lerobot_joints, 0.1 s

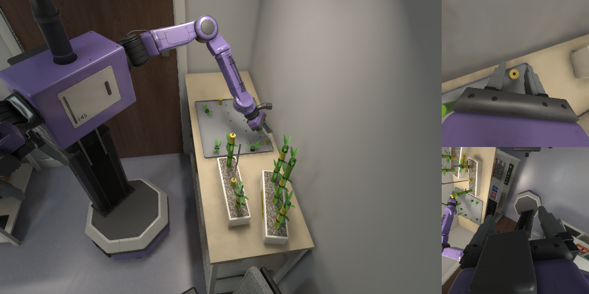R joints 154 68 67 103 -3 -131 101, 401 -292 526, 14 26 -96, -17 -94 -28, 94. L joints 116 62 16 89 12 21 106, 580 526 70, 68 19 -71, 27 -96 0, 41. Torso joints 832. Base. Camera 856 -340 1014, -33 54 -77, 81 59 6
{"right_j1.pos": 153.8, "right_j2.pos": 68.0, "right_j3.pos": 67.3, "right_j4.pos": 103.1, "right_j5.pos": -2.9, "right_j6.pos": -131.5, "right_j7.pos": 100.9, "right_grip.pos": 100, "left_j1.pos": 115.8, "left_j2.pos": 62.0, "left_j3.pos": 16.1, "left_j4.pos": 89.1, "left_j5.pos": 11.6, "left_j6.pos": 21.0, "left_j7.pos": 106.3, "left_grip.pos": 44, "t1.pos": 832.1, "forward.pos": 0.0, "left.pos": 0.0, "turn_left.pos": 0.0}

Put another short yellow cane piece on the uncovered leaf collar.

{"right_j1.pos": 153.8, "right_j2.pos": 68.0, "right_j3.pos": 67.3, "right_j4.pos": 103.1, "right_j5.pos": -2.9, "right_j6.pos": -131.5, "right_j7.pos": 100.8, "right_grip.pos": 100, "left_j1.pos": 112.6, "left_j2.pos": 62.2, "left_j3.pos": 18.7, "left_j4.pos": 87.9, "left_j5.pos": 10.0, "left_j6.pos": 21.1, "left_j7.pos": 107.4, "left_grip.pos": 44, "t1.pos": 832.1, "forward.pos": 0.2, "left.pos": 0.0, "turn_left.pos": 0.0}
